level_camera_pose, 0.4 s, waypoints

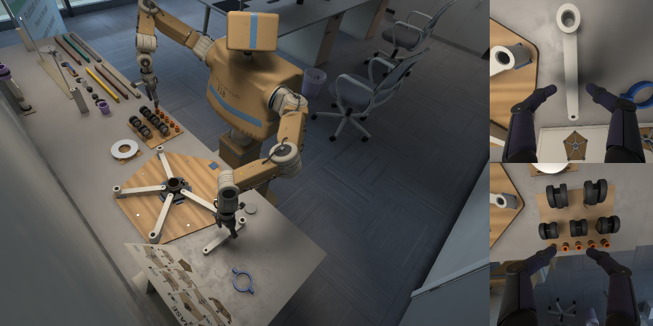R -391 878 1109, 0 100 0, -59 0 81, 47, tips 0 -32 146, 0 32 147. L 11 1003 475, 0 100 0, 67 0 -74, 46, tips 0 31 146, 0 -31 146. Base. Camera 1067, 7 76 64, 100 -9 0
R402720527500600500441500581047t500500500i500500500 L503751369500600500567500426046t500500500i500500500 B500500500

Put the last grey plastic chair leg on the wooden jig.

L503754369500600501567500426036t500495500i500505500
